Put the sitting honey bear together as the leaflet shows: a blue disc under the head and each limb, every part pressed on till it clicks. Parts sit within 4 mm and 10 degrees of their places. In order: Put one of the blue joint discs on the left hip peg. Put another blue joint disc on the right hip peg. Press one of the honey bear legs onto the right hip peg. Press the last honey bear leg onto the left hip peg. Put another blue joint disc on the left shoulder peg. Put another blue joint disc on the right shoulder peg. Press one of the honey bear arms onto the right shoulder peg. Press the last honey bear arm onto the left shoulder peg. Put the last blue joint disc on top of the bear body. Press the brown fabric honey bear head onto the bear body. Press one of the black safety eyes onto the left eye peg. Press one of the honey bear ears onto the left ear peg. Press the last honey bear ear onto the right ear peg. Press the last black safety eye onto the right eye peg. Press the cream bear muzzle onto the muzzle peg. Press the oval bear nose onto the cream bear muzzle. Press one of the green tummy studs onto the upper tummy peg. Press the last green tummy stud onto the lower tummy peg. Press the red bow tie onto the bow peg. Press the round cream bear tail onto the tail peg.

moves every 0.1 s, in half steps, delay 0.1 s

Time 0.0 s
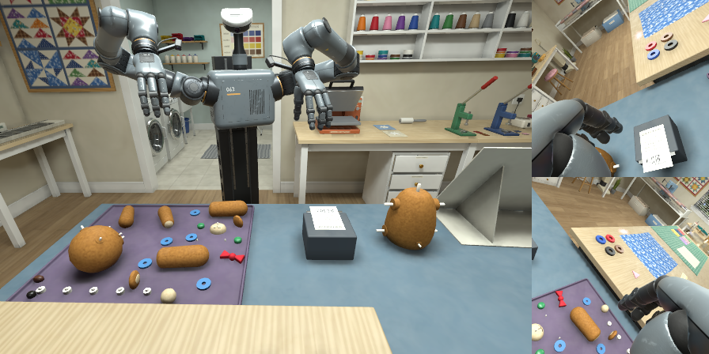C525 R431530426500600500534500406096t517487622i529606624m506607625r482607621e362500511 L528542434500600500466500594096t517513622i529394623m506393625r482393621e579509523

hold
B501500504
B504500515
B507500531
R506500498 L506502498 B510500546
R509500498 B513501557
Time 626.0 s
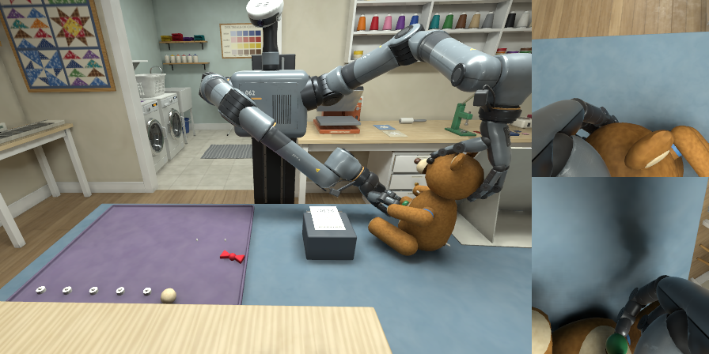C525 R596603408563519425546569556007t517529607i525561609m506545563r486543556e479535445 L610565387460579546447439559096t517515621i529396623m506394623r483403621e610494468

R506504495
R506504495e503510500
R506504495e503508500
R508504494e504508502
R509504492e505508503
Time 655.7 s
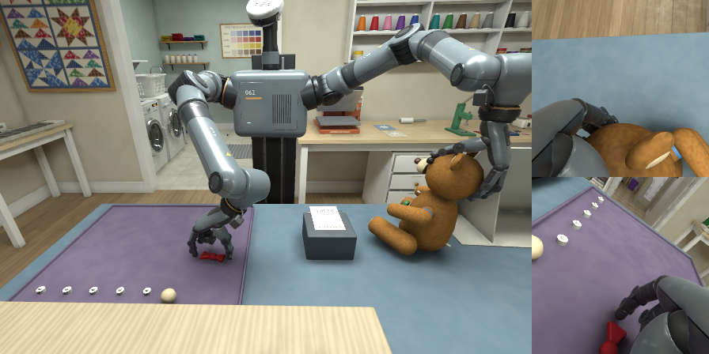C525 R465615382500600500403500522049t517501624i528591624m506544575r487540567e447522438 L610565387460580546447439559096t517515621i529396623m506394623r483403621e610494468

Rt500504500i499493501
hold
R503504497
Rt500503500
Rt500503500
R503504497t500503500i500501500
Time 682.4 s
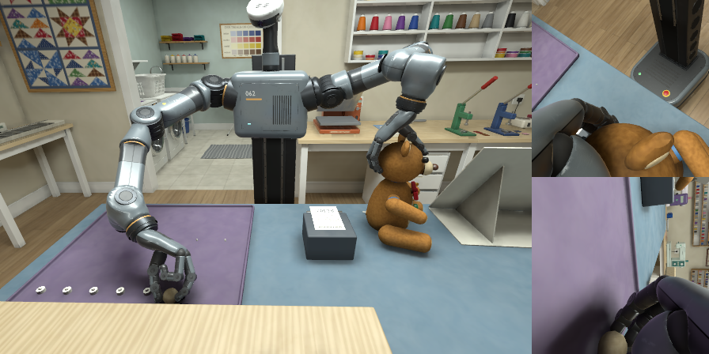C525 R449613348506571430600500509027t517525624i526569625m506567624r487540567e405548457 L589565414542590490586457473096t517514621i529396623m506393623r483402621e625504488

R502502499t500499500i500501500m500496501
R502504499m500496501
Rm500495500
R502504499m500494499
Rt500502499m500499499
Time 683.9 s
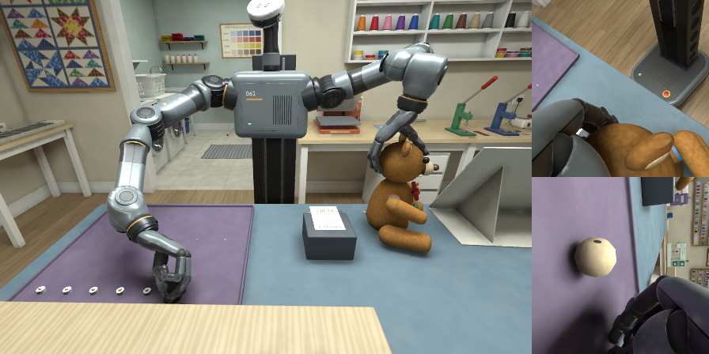C525 R449614348506571430600500509000t517540623i525559624m506550624r487540566e405548457 L590565414541591491586458472096t517514621i529396623m506393624r483402621e625504488

Rt500503500i500495500
Rt500501500m500502500
Rt500493499i500502499m500508500
Rt500487500i501510500m500513500
Rt500482500i502518499m500517500
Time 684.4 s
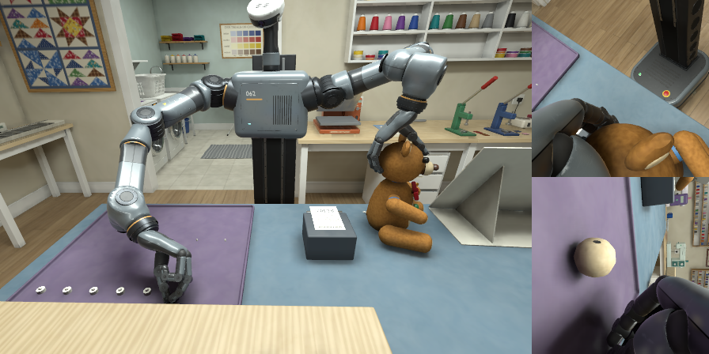C525 R449614348506571430600500509001t517539624i524557624m506556624r487540567e405548457 L590565414542590491586457472096t516514621i529396623m506393624r483402621e625504488

Rt500481500i502525499m500518500
Rt500484500i503527498m500515500
Ri502522498
Ri501515499
hold
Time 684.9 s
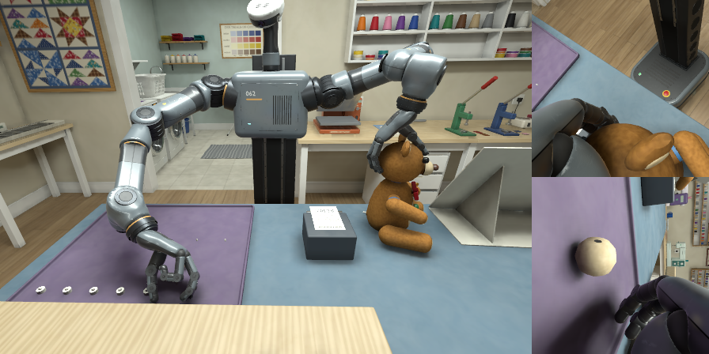C525 R449614348506571430600500509051t517515624i527587622m506579625r487540567e405548457 L590565414542590491586457472096t516514621i529396623m506393624r483402621e625504488

Ri500503501
Ri500499502 Lt502453501m500526500
Ri500497502
Ri499495502
Ri499494502
Ri499493501
R498494510i499492501
R495478528i499492500
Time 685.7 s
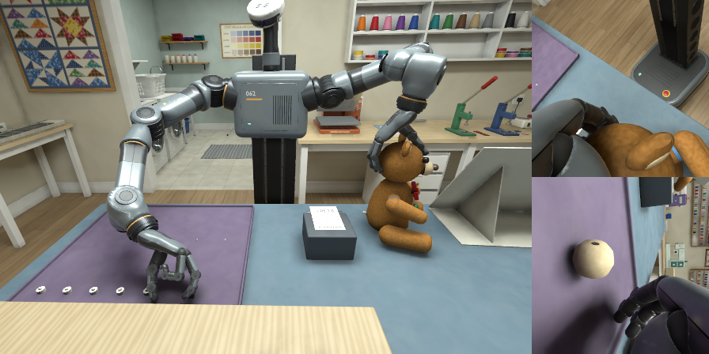C525 R449613348507571430600499509052t517514624i527586625m506579625r487540567e405548457 L590565414542590490586457473096t517514621i529396623m506393623r483402621e625504488

R495462538
R495458541i500499500
R498470528i500501500 L500498500500500500500
R499488511
hold
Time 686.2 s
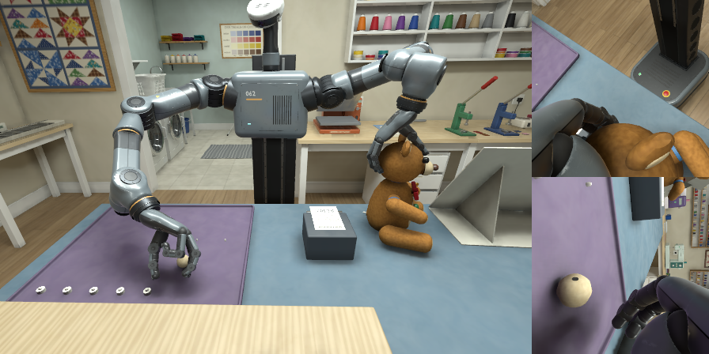C525 R448606356506571430600500509048t517514624i526579625m506579625r487540567e396540464 L590565414542590491586457473096t517514621i529396623m506393623r483402621e625504488

hold
hold
L500498503
hold
R498498501
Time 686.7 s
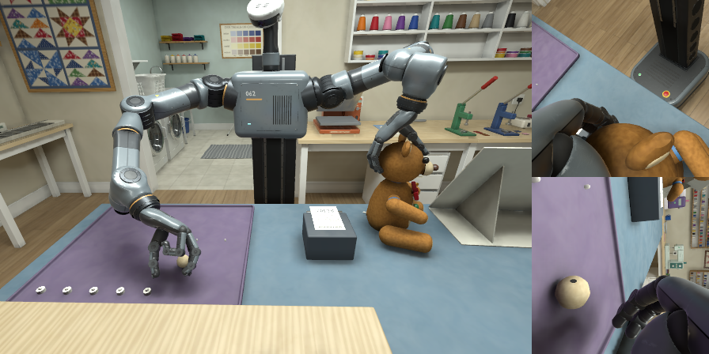C525 R448605357506571430600500509049t517514624i527580625m506579625r487540567e396540464 L590565414542590491586457472096t517514621i529396623m506393623r483402621e625504488

hold
hold
R498500501
Rt500499500i500502500m500499500
Rt500493501i501508501m500489495
Rt500483500i502517500m500471478
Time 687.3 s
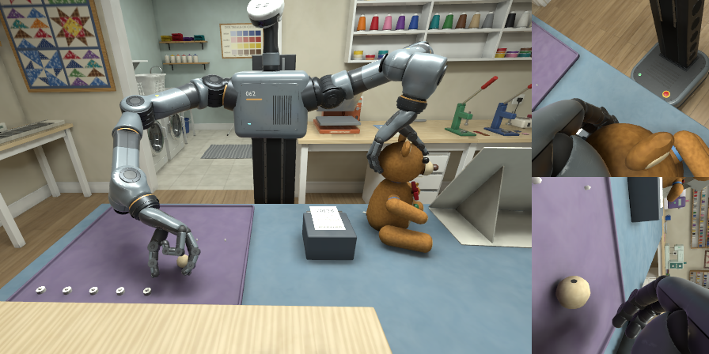C525 R448605357506571430600500509049t517514624i527581625m506578624r487540567e395540464 L589565414542590491586458472096t517514621i529396623m506393624r483402621e625504488

Rt500477499i502521499m500467459
Rt501480497i502517498m500478462
hold
Rt500495499m500499489
hold
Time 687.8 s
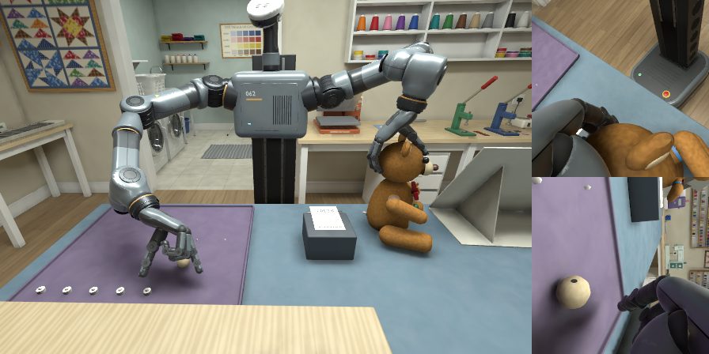C525 R448605357506571430600500509069t517488622i529605624m506543580r487540567e395540464 L589565414542590491586458472096t517514621i529396623m506393624r483402621e625504488

Rm500500496
Rt500501500i500499500
R501494504500492503500t500506502i499494501
R499488511499478508500t500511502i499489501
R496484520499462514500t500514501i499491499
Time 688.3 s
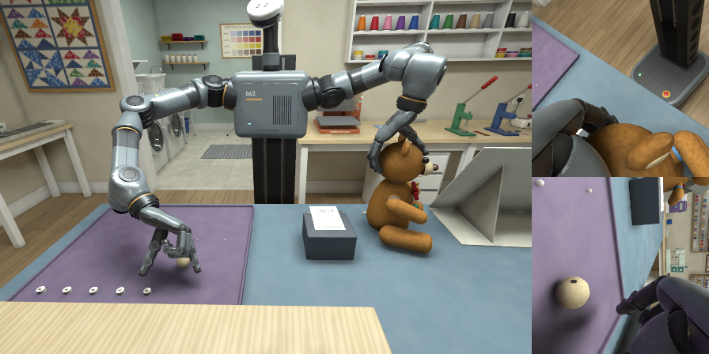C525 R448604358508571430599502514064t517490623i528598626m506543575r487540567e395540464 L589565414542590491586458472096t517514621i529396623m506393624r483402621e625504488

R496482527500448518500t500511500i500494499
R497484534501440523500t500509499i500493499
R497486537499436524500t500511500i499489500
R499488535499436524500t500506500i499489500
R497490534501438523500t500505500i500496500
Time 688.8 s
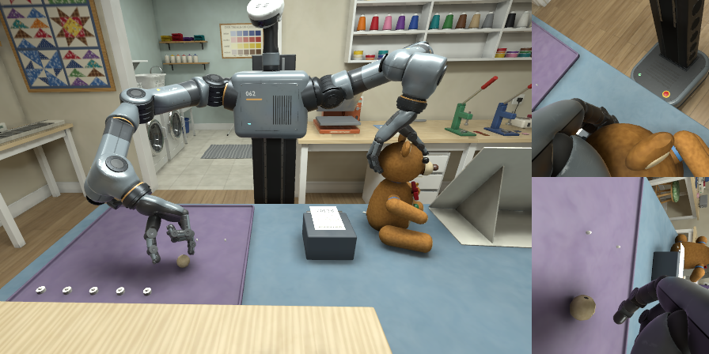C525 R448600366529574439577520561038t517509624i527583625m506543575r487540567e398534460 L589565414542590491586458472096t517514621i529396623m506393624r483402621e625504488

R499490530501438523500t500503500i500496500
R499492527499436524500
R501492526501436526500t500502500
R500494521501438526500t500499500
R501494517499438524500t500508499i499491498m500500499r500500499
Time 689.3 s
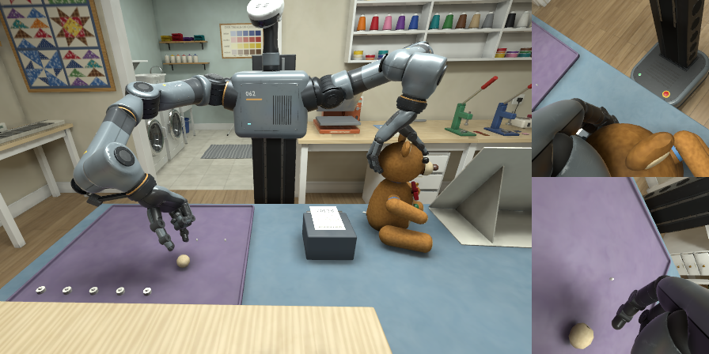C525 R448598375543582461524532592031t517513624i526578625m506543575r487540567e407529452 L589565414542590491586458472096t517514621i529396623m506393624r483402621e625504488

R502494512499438524500t499502500i500500499m500501500r500499500 Lt501454501i496541502
R504496507499436524500t500507499i500495499m500500499r500500499e555476472
R505496503501436526500t500498500i501505501m500500501r500500501 Le500502500
R504496499501438526500
R503496495499438524500
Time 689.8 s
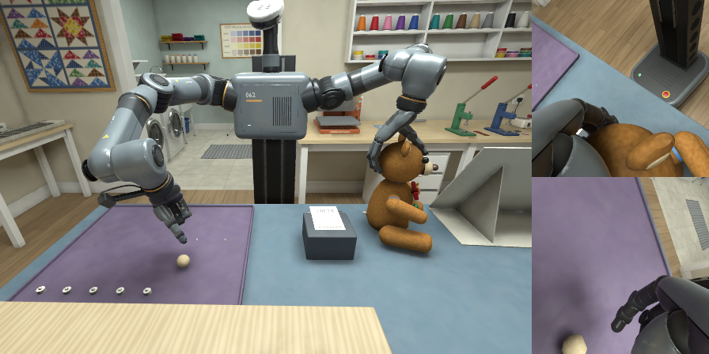C525 R449597378540591486461531587026t517517623i526575625m506544575r487540566e420523445 L590565414542590491586458472096t517514621i529396623m506393624r483402621e625505488

R502502493499436524500
R504500489498436523500
R507502486498438523500
R507504484498438525500
R507506484498438525500
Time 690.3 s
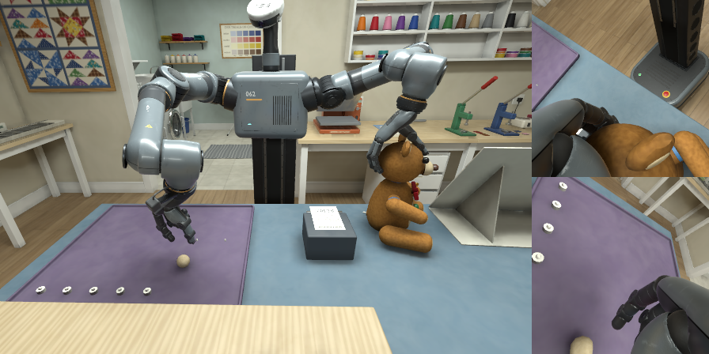C525 R449598375522597505414517548029t517515623i526577625m506544575r487540567e432519441 L589565414542590491586458472096t517514621i529396623m506393624r483402621e625504488

R507508484498440523500
R504512486498450520500
R502514490499462514500
R502510496499476508500
hold
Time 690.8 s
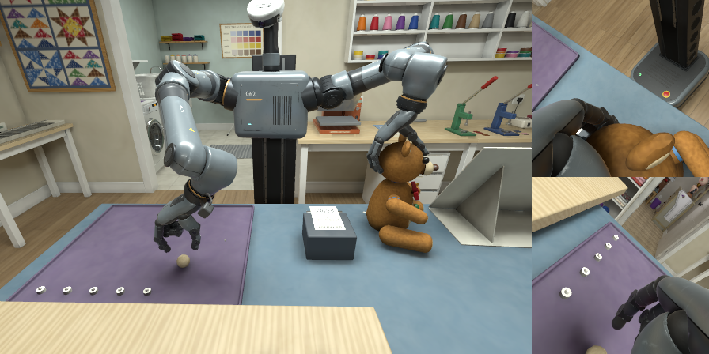C525 R449601372501600510400501503029t517515623i526577625m506544575r487540567e439516440 L590565414542590491586458472096t517514621i529396623m506393624r483402621e625504488

hold
R498504501
R494520508
R490538513497500500500
R492546512
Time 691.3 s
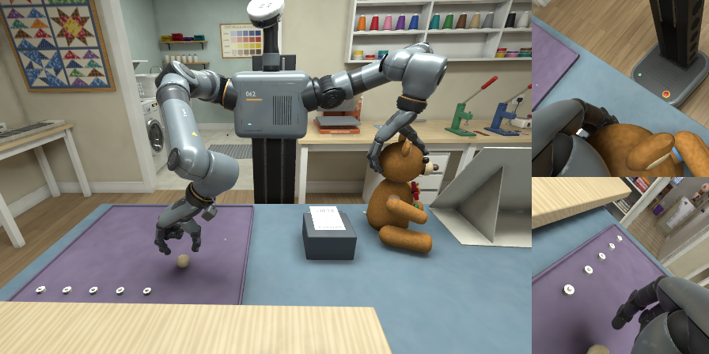C525 R449603373500600509400500501029t517515623i526577625m506544575r487540567e439516440 L590565414542590491586458472096t517514621i529396623m506393624r483402621e625504488

R494544508
R498534504
R501522502
R501512502
hold
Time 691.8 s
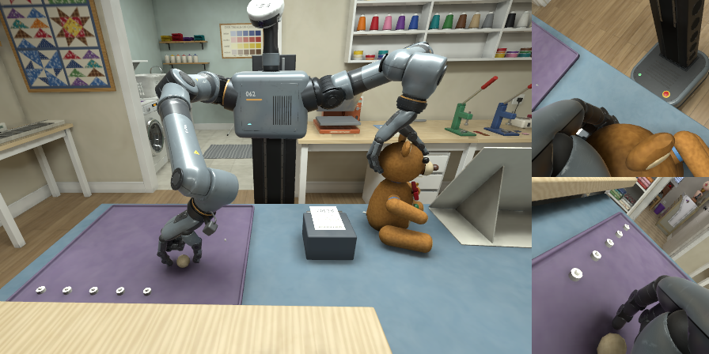C525 R448614375500600508400500501029t517515623i526577625m506544575r487540567e438521439 L589565414542590491586458472096t517514621i529396623m506393624r483402621e625504488

hold
Rt500503500i500497500
Rt500506500i500495500
hold
Rt500504500i500495500
Rt500503500i500495500
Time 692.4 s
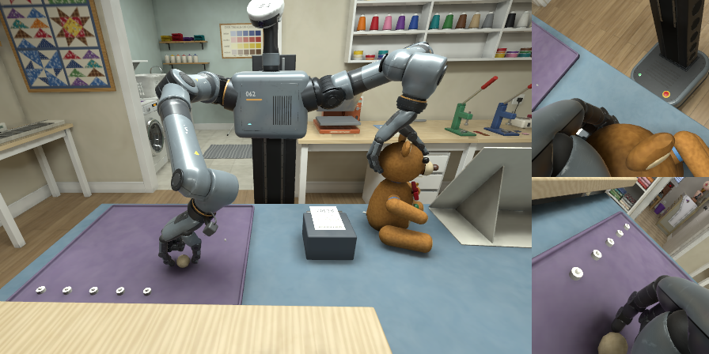C525 R448614375500600508400500501022t517520623i526573625m506544575r487540567e438521439 L589565414542590491586458472096t517514621i529396623m506393624r483402621e625504488

Rt500503500i500495500
Rt500503500i500495500
Rt500503500i500495500
Rt500503500i500495500
Ri500497499m500500499r500500499
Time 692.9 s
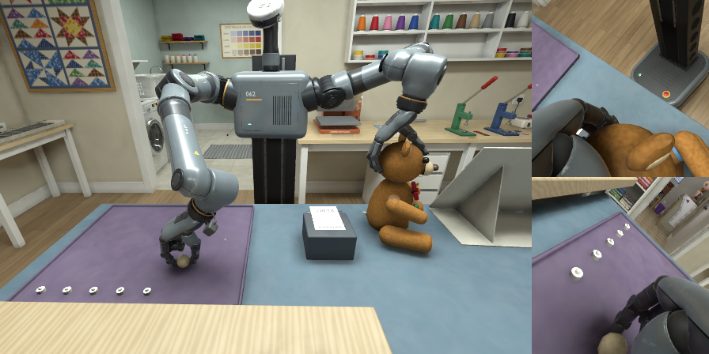C525 R448614375500600508400500501016t517523623i525566625m506544575r487540567e438521439 L589565414542590491586458472096t517514621i529396623m506393624r483402621e625504488

Rt500509498i499491497m500500497r500500497
Rt501515496i499486495
Rm500500497r500500497
Rt503515497i499485496m500500497r500500497
Ri499485495m500500497r500500497
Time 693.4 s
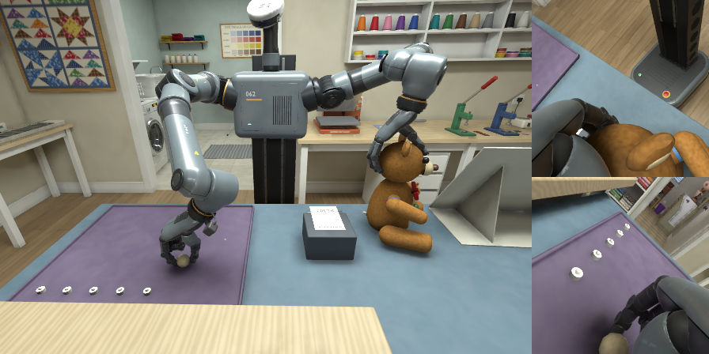C525 R448614375500600508400500501013t515525623i525565624m506544572r487540564e438521439 L589565414542590491586458472096t517514621i529396623m506393624r483402621e625504488

Rm500500497r500500497
Rm500500497r500500497
hold
Rt503516496m500500497r500501497
hold
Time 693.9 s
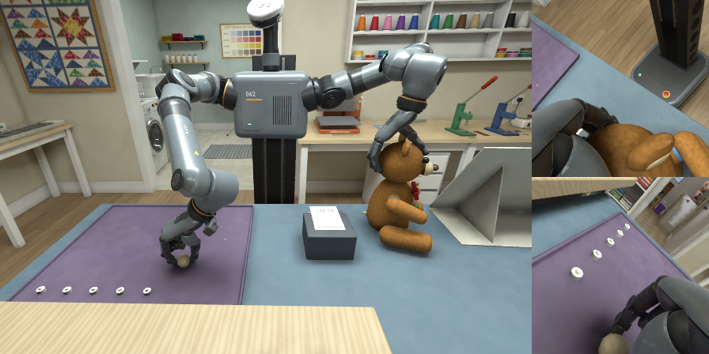C525 R448614375500600508400500501013t516524623i525564624m506544567r487540559e438521439 L589565414542590491586458472096t517514621i529396623m506393624r483402621e625504488

Rm500500497
Rm500501498r500501499
hold
hold
Re493506501 Lt500453501i496541501m500525500r502508501
Re483518501
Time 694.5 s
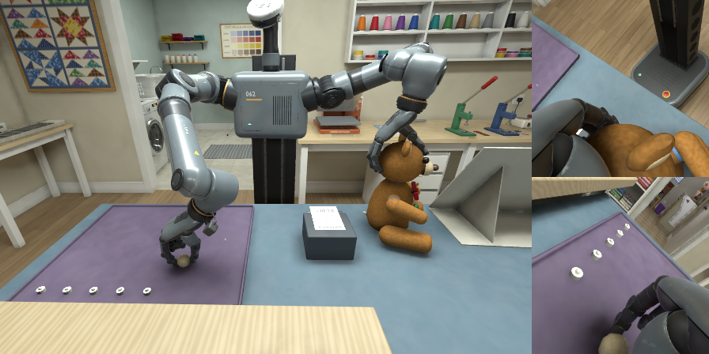C525 R448614375500600508400500501014t516524623i525564624m506545564r487542557e438521439 L589565414542590491586458472096t517514621i529396623m506393624r483402621e625504488

Re474528504
Re476532502
Re480530504 Le499500498
Re481532506 Le500502500
Re480534507
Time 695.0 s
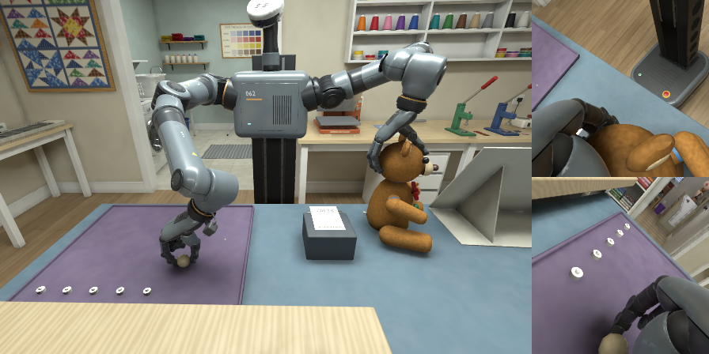C525 R448614375500600508400500501014t516524623i525564624m506545564r487542557e433528440 L589565414542590491586458472096t516514621i529396623m506393624r483402621e625504488

Rt505516496r500501500e482536507
R502496499499500498500e487522506
R506478495495496497500e485498504
R509464492489490496500e474484506 Le500502500
R505472496481484493500e452480515
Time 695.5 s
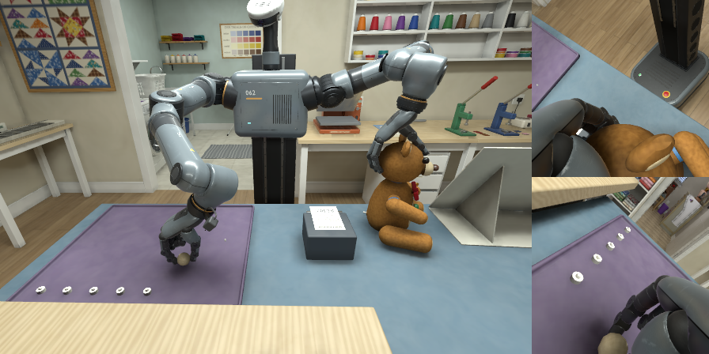C525 R449610373502600505400502499014t517524623i525564624m506545564r486543557e428534442 L589565414542590491586458472096t516514621i529396623m506393624r483402621e625503488

R500486500475480489500 Le501506502
R498492501474480488500
R498496504474480485500
R497498505474478485500
R495498504474478488500t502516496 Lt502453501r501507501
